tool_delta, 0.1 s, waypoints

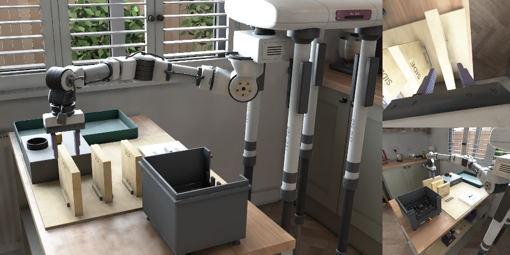R -367 544 1310, 0 100 0, -90 0 -43, 52. Base. Camera 711, 0 33 94, 100 -1 0

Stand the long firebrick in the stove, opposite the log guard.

R499499521500501499500 B500500500
